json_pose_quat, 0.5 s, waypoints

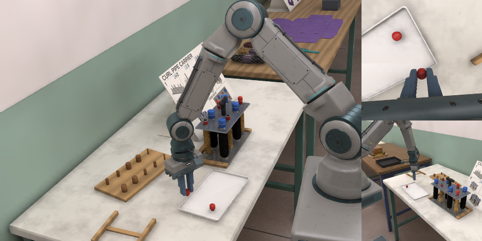R 517 -6 69, 1 0 -100, 58 82 0, 16. Base. Camera 62 1058 906, 35 -82 -46, -94 -34 -10
{"arm": {"position": [0.517, -0.006, 0.069], "rotation": [0.004, 0.302, 0.953, 0.000], "gripper": 0.016}, "base": [0.000, 0.000, 0.000]}

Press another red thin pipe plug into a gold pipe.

{"arm": {"position": [0.502, -0.110, 0.157], "rotation": [0.002, 0.302, 0.953, 0.000], "gripper": 0.000}}
